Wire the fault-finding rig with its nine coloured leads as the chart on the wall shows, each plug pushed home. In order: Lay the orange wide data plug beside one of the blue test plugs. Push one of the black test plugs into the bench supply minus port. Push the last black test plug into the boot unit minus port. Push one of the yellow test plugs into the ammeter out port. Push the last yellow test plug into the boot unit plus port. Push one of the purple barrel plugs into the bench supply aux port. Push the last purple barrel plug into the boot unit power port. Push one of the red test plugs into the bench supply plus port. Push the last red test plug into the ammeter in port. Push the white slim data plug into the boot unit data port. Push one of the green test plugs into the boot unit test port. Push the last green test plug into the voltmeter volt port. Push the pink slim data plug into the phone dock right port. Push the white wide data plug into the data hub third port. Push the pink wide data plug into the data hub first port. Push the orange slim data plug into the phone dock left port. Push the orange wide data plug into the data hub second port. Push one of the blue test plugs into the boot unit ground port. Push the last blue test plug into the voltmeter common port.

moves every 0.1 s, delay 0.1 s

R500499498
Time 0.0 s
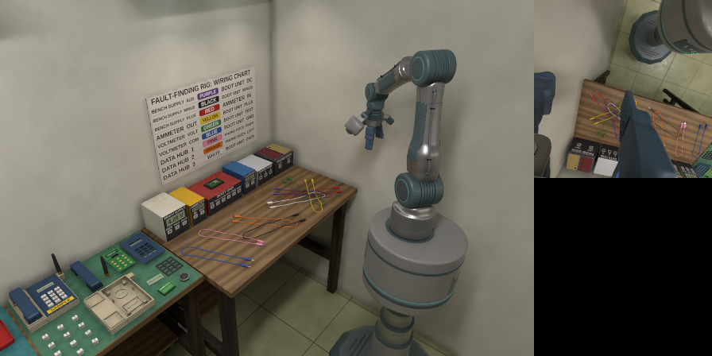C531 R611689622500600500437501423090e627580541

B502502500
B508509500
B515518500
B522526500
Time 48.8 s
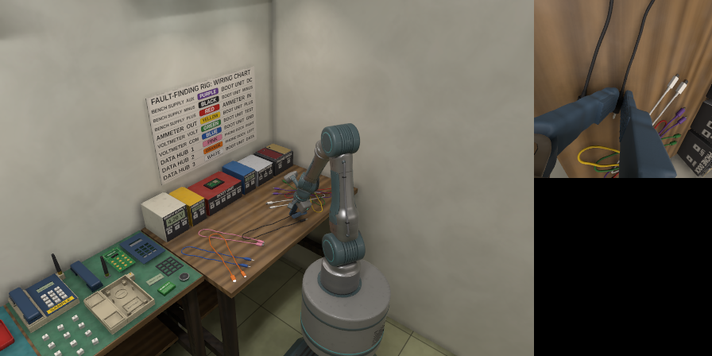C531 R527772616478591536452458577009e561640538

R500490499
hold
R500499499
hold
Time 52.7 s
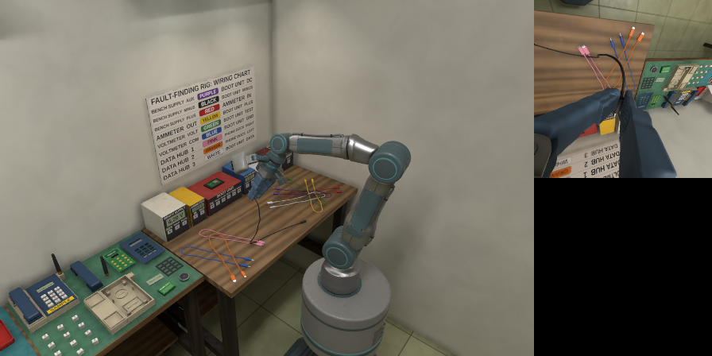C531 R486701547451587498434461436007e597643498

R543463490508486504500
R543463503509490504500
R542463513510494504500
R539464523511497502500
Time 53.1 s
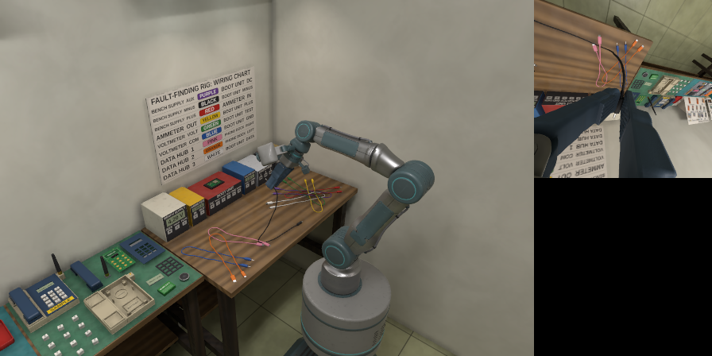C531 R502688546446584500447466422007e604649485

R535467528512499501500
R526474526509500500500
R518483519507501499500
R509491512
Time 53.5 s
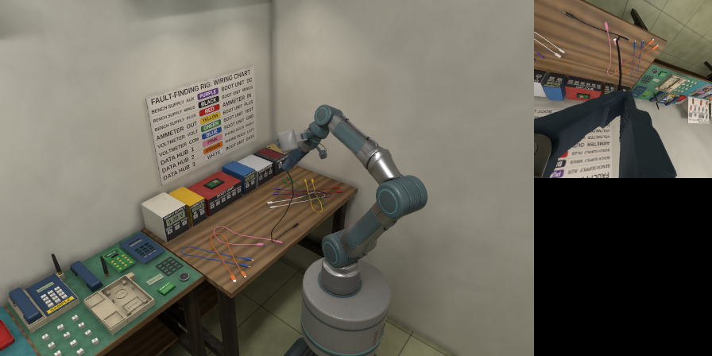C531 R516675557444582512448477418000e591651469

hold
R499501499
hold
hold
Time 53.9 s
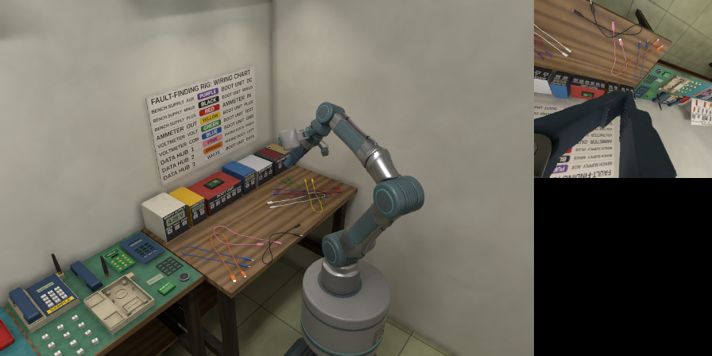C531 R517675557445582513448478417000e591652469

hold
hold
hold
hold
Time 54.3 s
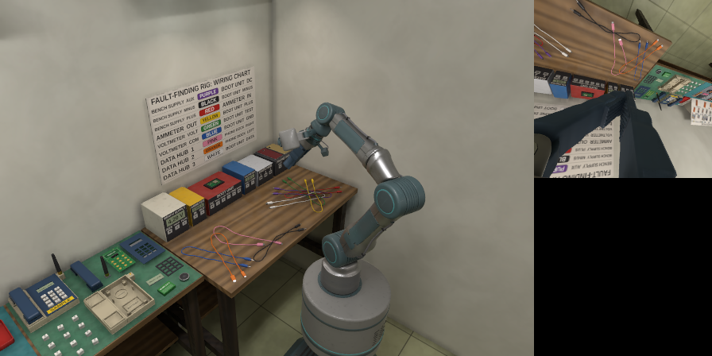C531 R517675557445582514448478417000e591652469

B497499500
B487497500
B473494500
R504498498500500501500 B464491500
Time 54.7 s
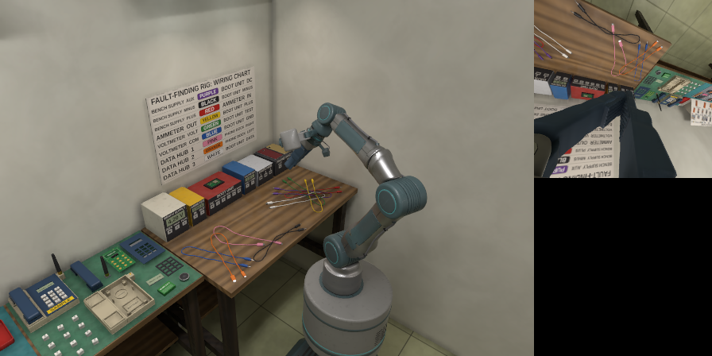C531 R519675556445582513448478418000e593652468

B466492500
B478495500
hold
hold
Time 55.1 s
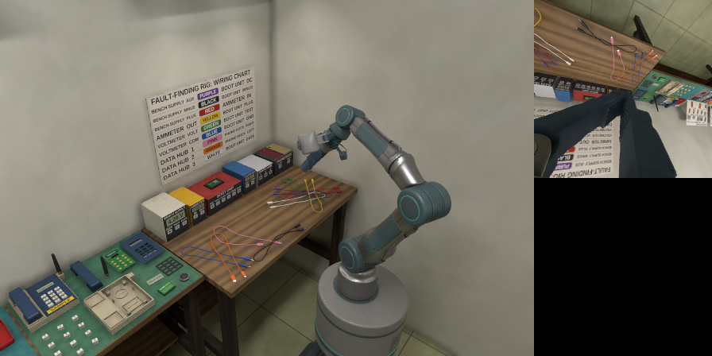C531 R532674550444582514448478418000e605652462

hold
hold
hold
hold
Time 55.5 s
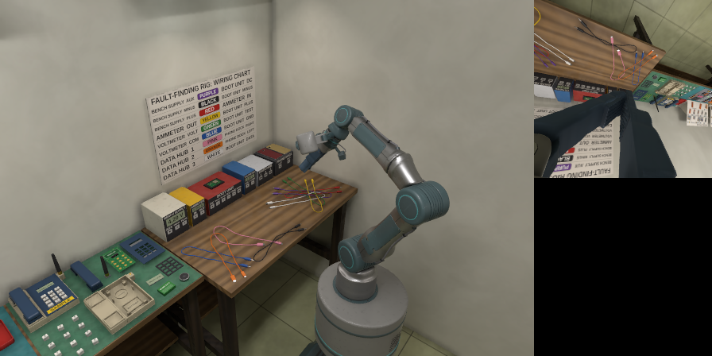C531 R531674550444582513448478418000e605652462

hold
R501512509500501500532
R502526519500504500500
R503542528499514499500
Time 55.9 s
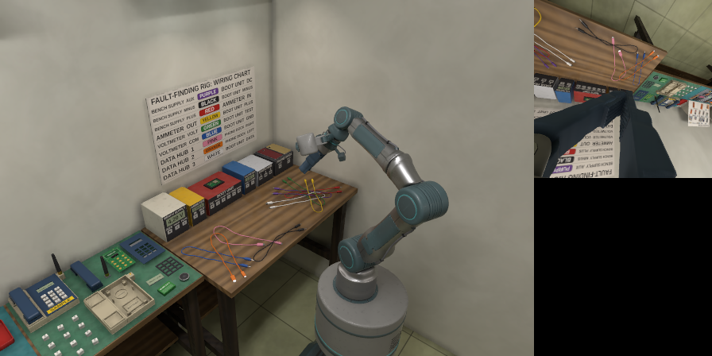C531 R531678553444582514447478418000e604651462

R504553530498525498500
R505553528497534497500
R505547525497539497500
R505542522497540498500
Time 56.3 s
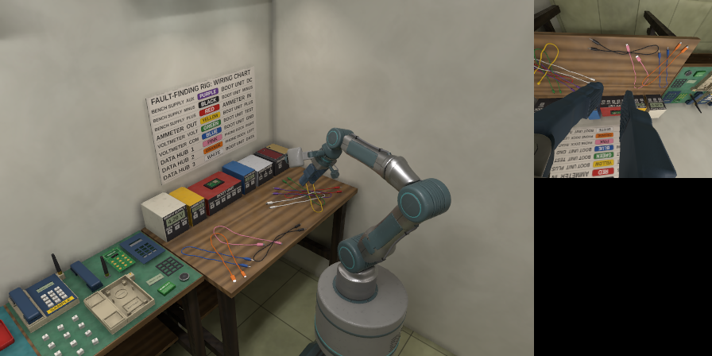C531 R533702566459585532415477452032e610651466

R505540521497539500500
R504540521497539500500
R504541520497540500500
R504542520497541501500
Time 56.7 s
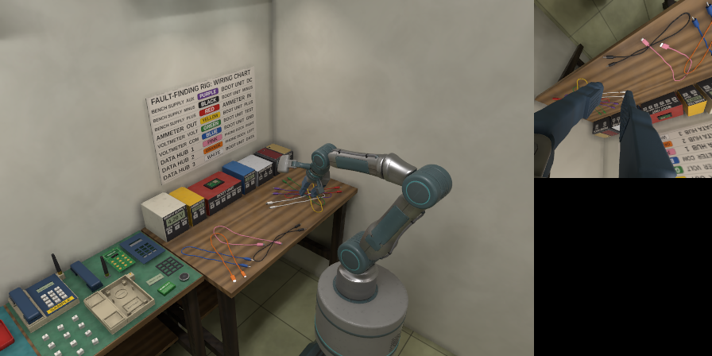C531 R534717574479587543403476500032e612647476

R505544520497542502500
R505546521497543503500
R505548521497544503500
R505551521498542503500
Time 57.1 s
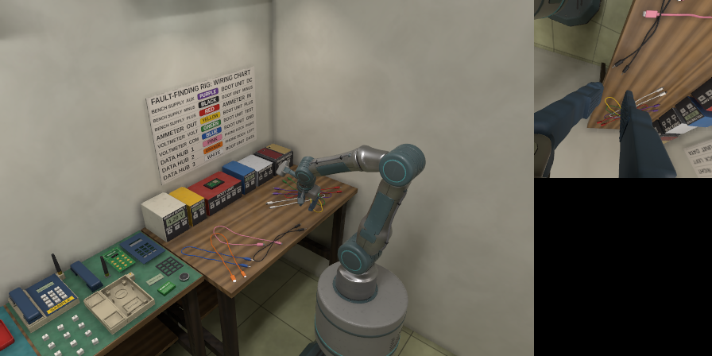C531 R537739584506590542428475564032e594638499

R505557521499535503500
R504557518500525502500
R503547512500514501500
R501532506
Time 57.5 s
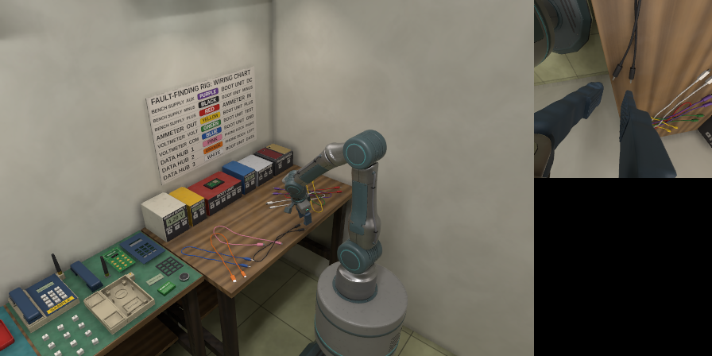C531 R538762591519592535458475587032e573638519

R501515501
hold
hold
hold
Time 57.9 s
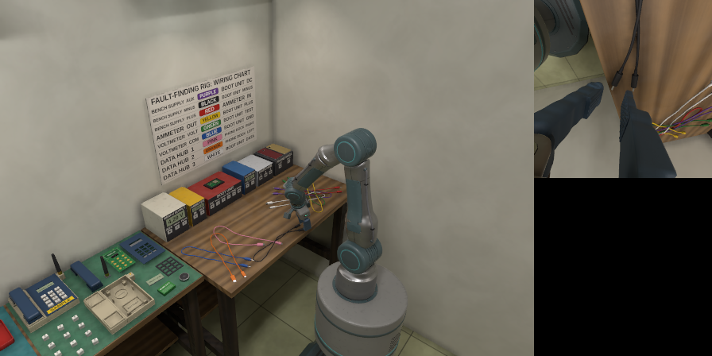C531 R538766592519591536459474587032e570638522

hold
R501499500503502495485
R502500499505503490500
R502503499507504486500
R503505499508505484500
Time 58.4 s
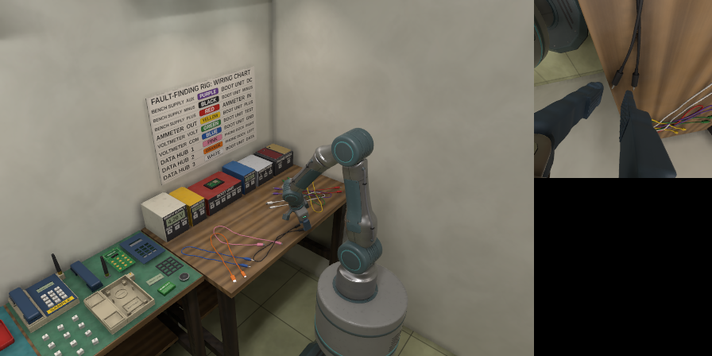C531 R538767592528587539459474587020e564640526

R502508499507505485500
R502510499505503489500
R502510499503502494500
R502509499
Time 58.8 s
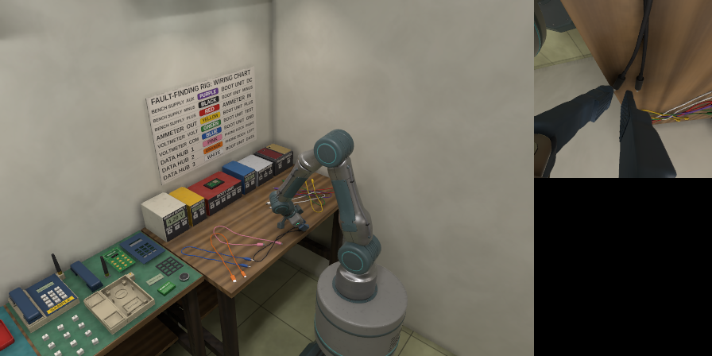C531 R539770592545577544459474587017e554643531

R501507499
R501505499500500500492
hold
R501502500
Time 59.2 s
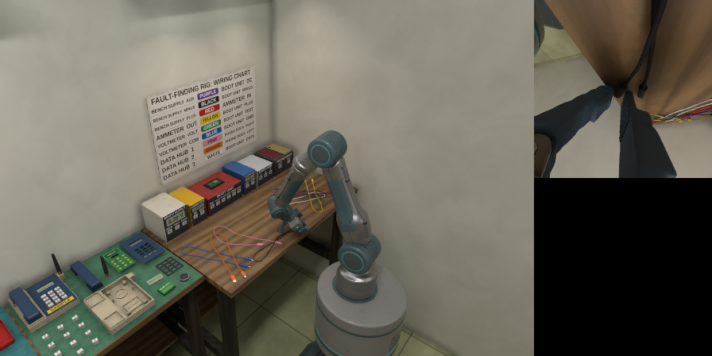C531 R539773592548576545459474588017e550645533

hold
R501502500499500500497
hold
hold
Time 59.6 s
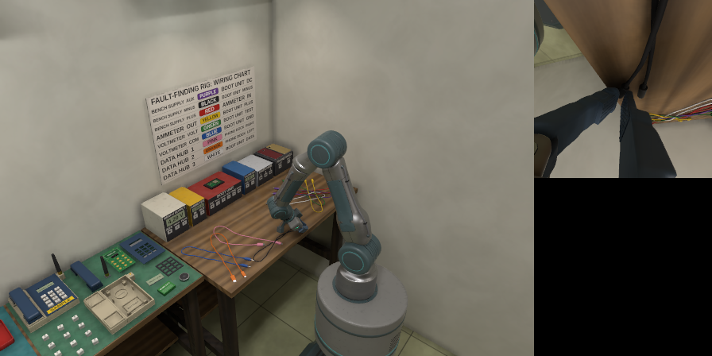C531 R539773592548576545459474588008e550645533

hold
R501501500
R501497500
R500492500500499501500
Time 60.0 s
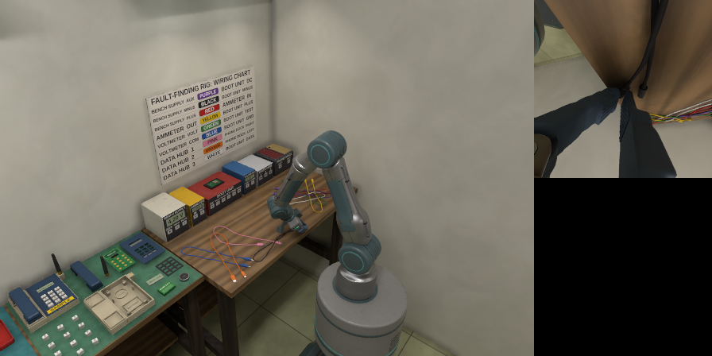C531 R539773592548576544459474588007e550645533

R497485502500497501507
R494478505500494500500
R501500499500500500500
hold
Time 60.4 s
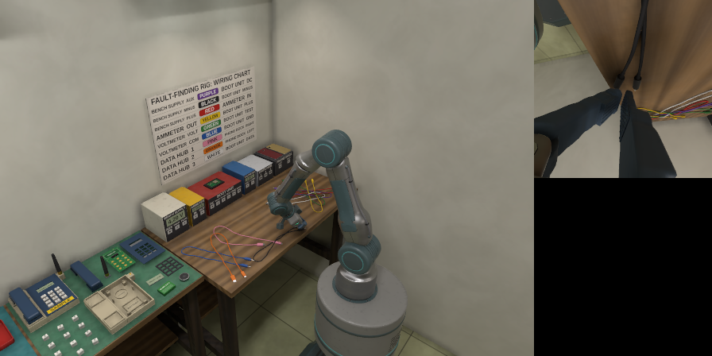C531 R538768593545576547456474586007e554643530

hold
hold
hold
hold
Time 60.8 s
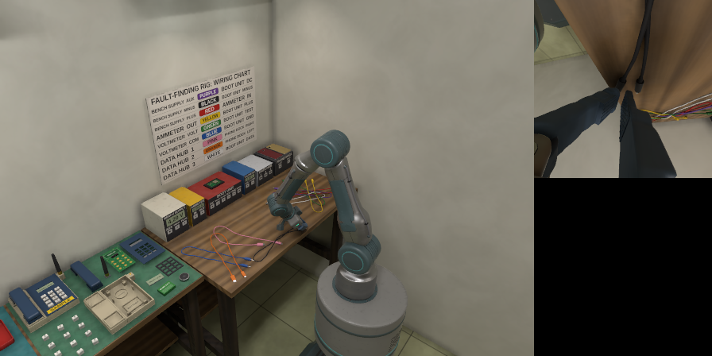C531 R539771592547576545458474587007e552644531

R501499500500500500507
hold
hold
hold
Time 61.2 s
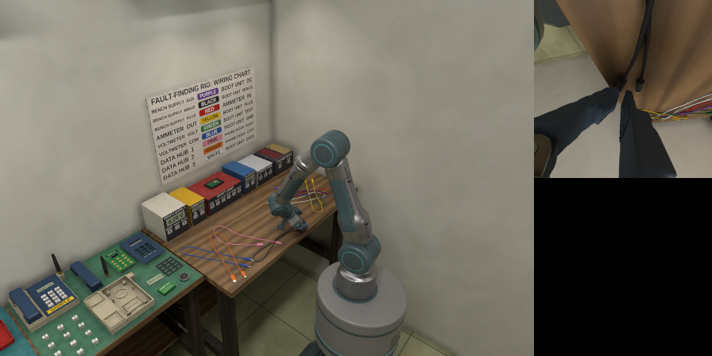C531 R539771592547576545458474587014e552644531

hold
hold
R502488498499500502517
R503479496498501505500
R502479495492503515500
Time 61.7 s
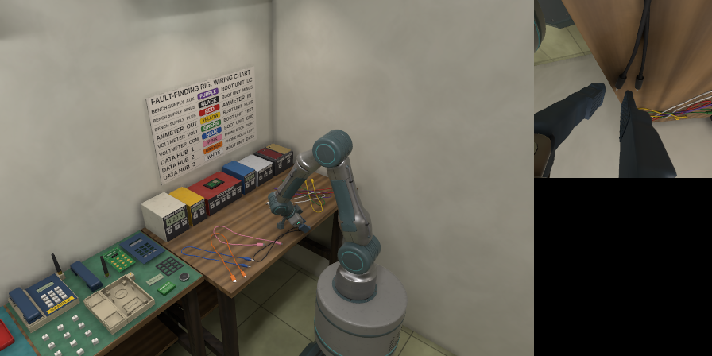C531 R539768592545577545458474587031e554643530

R499486495486504525500
R497488496484503531500
R495488497485502531500
R493484501488501524500
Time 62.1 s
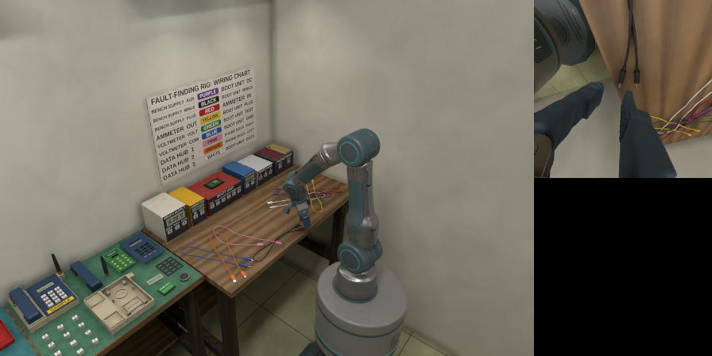C531 R538761589510597523473480594031e576637518

R492483503492500516500
R494489501496500508500
hold
hold
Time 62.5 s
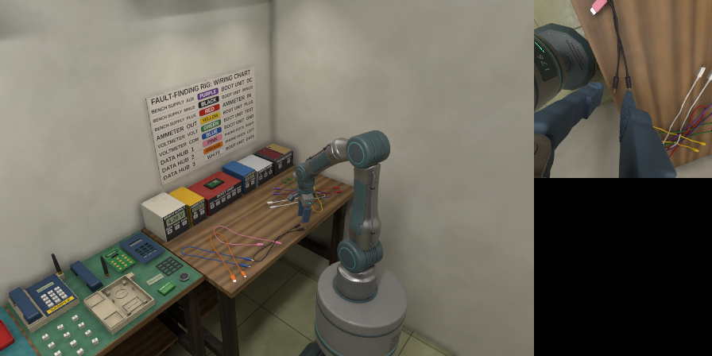C531 R536757591496599516476484596031e579637516

hold
B496500500
B487500500
B479500500
B480500500
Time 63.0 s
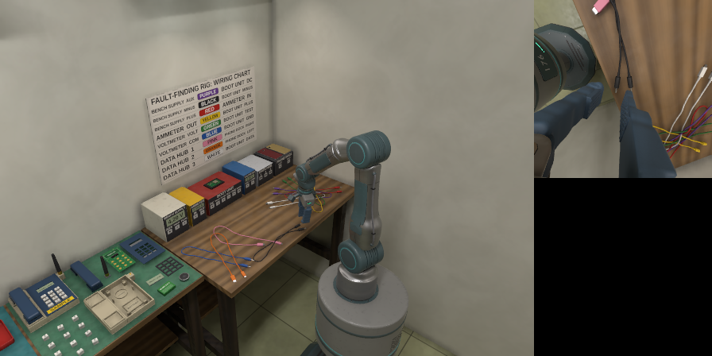C531 R537757589496599516476484596031e580637514

hold
hold
hold
hold
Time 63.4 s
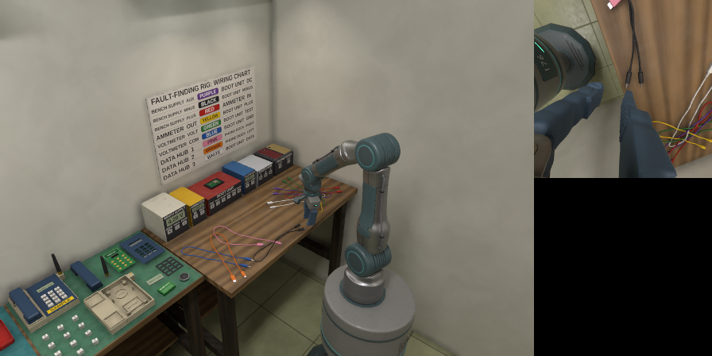C531 R542757586496599516476484596031e584637511

hold
R492510503507498502500
R484521507514496504500
R482523507517495504500
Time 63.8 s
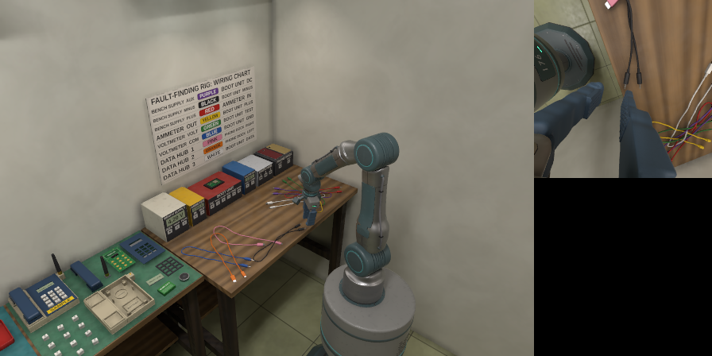C531 R540758587495598519475480595031e584637512

R485520506517495505500
R489512502511496504500
R494505498
hold
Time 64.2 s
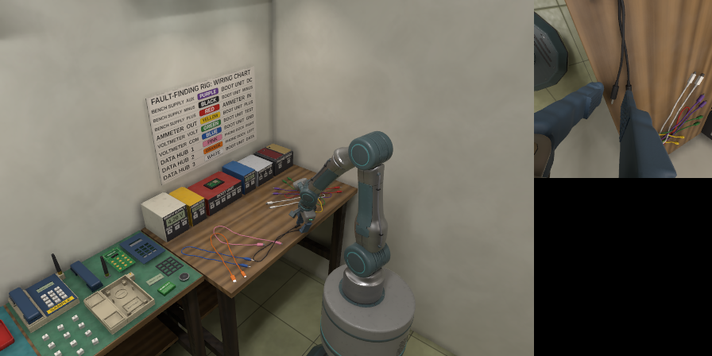C531 R534767589488591539471459586031e580638515

R500499499500500501500
hold
R501499500
R501500500500500500481
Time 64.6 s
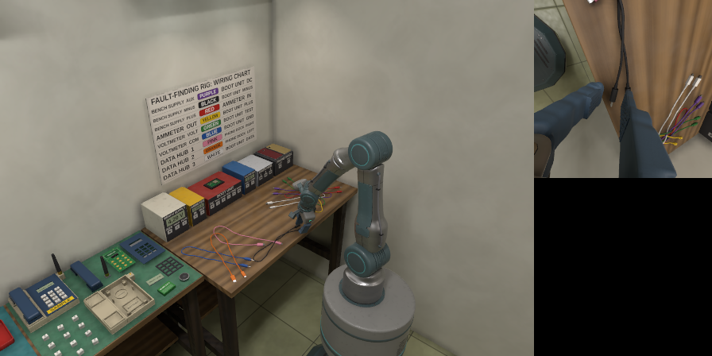C531 R533767589487591539471458586031e580638515

R500504500500498500500
R499509500500496500500
R499512501500496500500
R500513501500497500500
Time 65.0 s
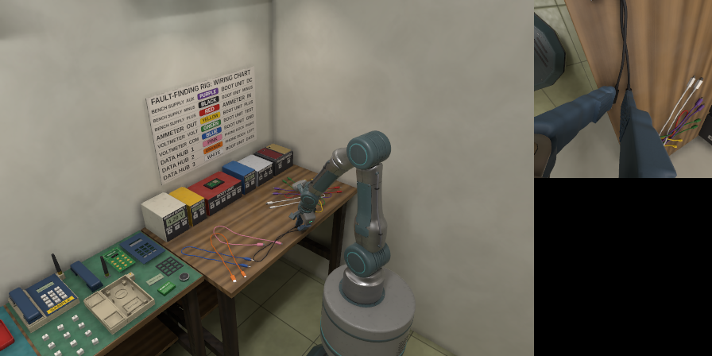C531 R533769589486591539468459585012e579638517

R500511500
R501508499
R501506498
R501505498
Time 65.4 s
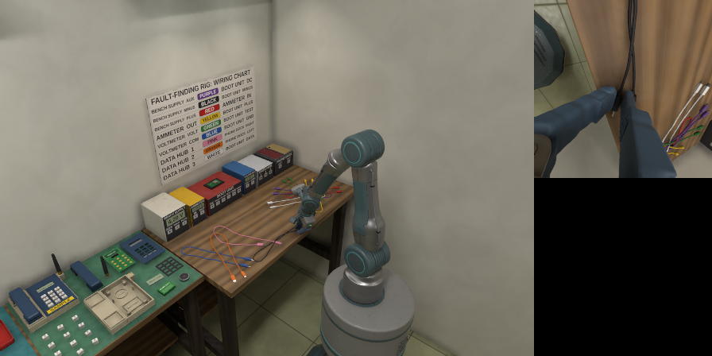C531 R533775590485591538466459584012e576639521

R500504499
hold
R499502501500500500497
hold
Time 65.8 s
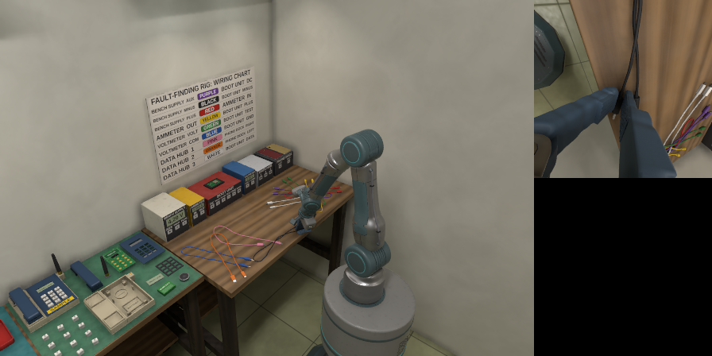C531 R533776589485591538466459585010e575639522

hold
hold
hold
hold
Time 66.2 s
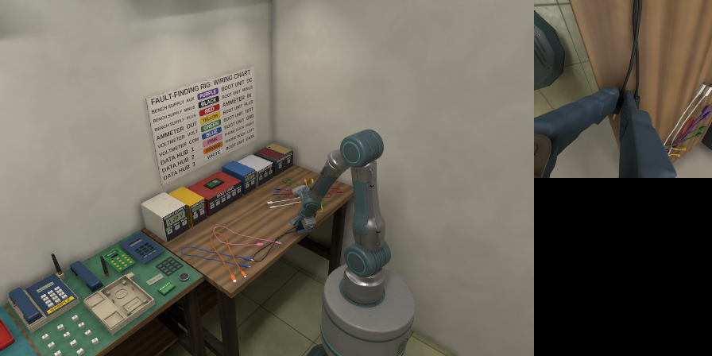C531 R533776589484591538466459584008e575639522

hold
R497491501
R493480500499498499500
R488469497498494499500
